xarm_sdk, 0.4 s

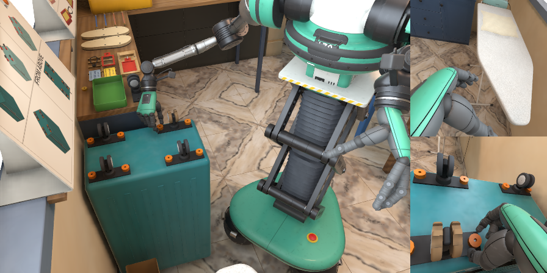R 290 -503 733, -10 23 -97, 93 38 0, 20, tips 15 23 124, 15 71 125, 6 44 75, -10 40 66, -22 40 60. L 483 211 1109, 59 -40 -70, -36 -91 21, 96, tips 15 12 123, 21 -106 124, 4 -106 125, -13 -107 122, -28 -104 102. Base. Camera 944 232 1568, -58 -45 -68, -60 80 -2
right.set_servo_cartesian([289.7, -502.8, 733.1, -180.0, -14.6, 112.2])
right.set_gripper_position(175)
right.move_thumb(14.9, 22.6, 124.0)
right.move_index(15.3, 71.1, 124.9)
right.move_middle(6.2, 43.7, 74.5)
right.move_ring(-9.8, 40.1, 66.1)
right.move_little(-21.6, 39.6, 59.6)
left.set_servo_cartesian([483.3, 211.0, 1109.3, 163.6, -42.8, -10.5])
left.set_gripper_position(850)
left.move_thumb(15.1, 12.0, 123.1)
left.move_index(21.1, -105.6, 124.2)
left.move_middle(4.0, -106.2, 125.3)
left.move_ring(-12.6, -106.9, 121.5)
left.move_little(-28.1, -104.4, 102.2)
base.move(0.0, 0.0, 0.0)

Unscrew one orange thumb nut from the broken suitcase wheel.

right.set_servo_cartesian([289.1, -503.4, 727.3, -180.0, -14.5, 112.2])
right.move_thumb(14.7, 22.5, 124.0)
right.move_index(15.2, 71.3, 124.9)
right.move_middle(6.1, 43.7, 74.9)
right.move_ring(-9.9, 40.4, 66.7)
right.move_little(-21.4, 39.6, 59.7)
left.set_servo_cartesian([483.2, 211.1, 1109.3, 163.6, -42.8, -10.5])
